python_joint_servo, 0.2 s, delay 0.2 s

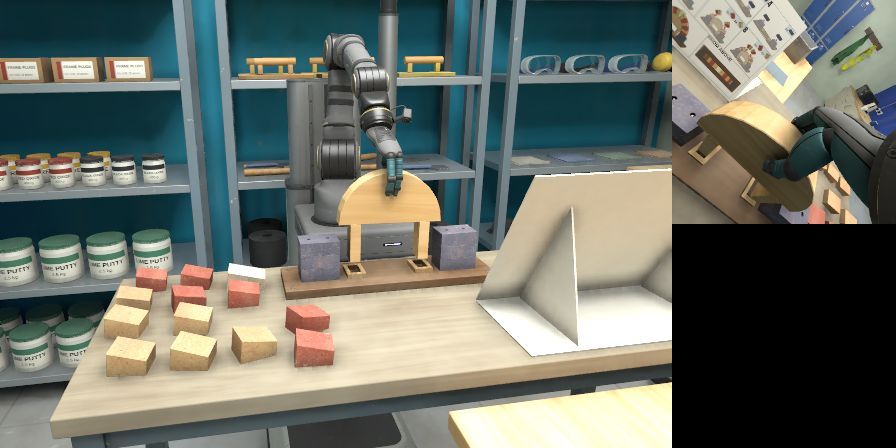R joints 13 -19 14 127 7 36 -4, 418 31 190, -1 0 -100, 100 2 -1, 30, tips 14 16 104, 17 59 105, 3 59 105. Torso joints 521. Base. Camera 1356 -249 423, -94 17 -30, 18 98 -1
arm.servo_j([0.226, -0.339, 0.240, 2.208, 0.125, 0.627, -0.066])
arm.gripper.move(0.030)
arm.move_thumb(0.014, 0.016, 0.104)
arm.move_index(0.017, 0.059, 0.105)
arm.move_middle(0.003, 0.059, 0.105)
torso.move(0.521)
base.move(0.000, 0.000, 0.000)

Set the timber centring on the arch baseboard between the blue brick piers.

arm.servo_j([0.234, -0.328, 0.252, 2.237, 0.115, 0.586, -0.046])
arm.gripper.move(0.015)
arm.move_thumb(0.014, 0.040, 0.097)
arm.move_index(0.017, 0.043, 0.101)
arm.move_middle(0.003, 0.051, 0.102)
